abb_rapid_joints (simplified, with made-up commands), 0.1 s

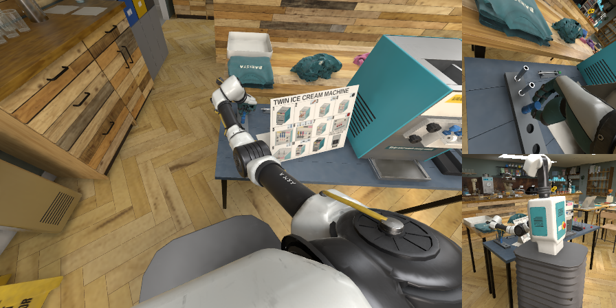R joints 55 0 46 -35 -81 68, 663 -321 811, 0 0 -100, 39 -92 0, 15, tips 15 31 125, 24 60 126, 6 61 125, -10 40 66, -21 39 60. Torso joints 278. Base. Head -20 52. Camera 106 -29 1364, 51 -21 -84, -34 -94 3
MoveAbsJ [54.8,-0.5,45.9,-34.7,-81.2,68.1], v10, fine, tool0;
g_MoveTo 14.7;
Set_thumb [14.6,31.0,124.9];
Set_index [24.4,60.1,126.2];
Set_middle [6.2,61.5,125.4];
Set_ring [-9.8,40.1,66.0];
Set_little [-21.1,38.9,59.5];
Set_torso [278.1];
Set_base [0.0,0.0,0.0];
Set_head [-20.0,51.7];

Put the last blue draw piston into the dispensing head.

MoveAbsJ [54.8,-0.4,45.9,-34.7,-81.1,68.1], v10, fine, tool0;
g_MoveTo 0.6;
Set_thumb [15.2,34.4,123.7];
Set_index [23.7,58.3,125.0];
Set_middle [6.2,59.3,125.0];
Set_ring [-9.9,40.3,65.8];
Set_little [-20.8,38.8,59.6];
Set_base [-0.1,-0.1,0.0];
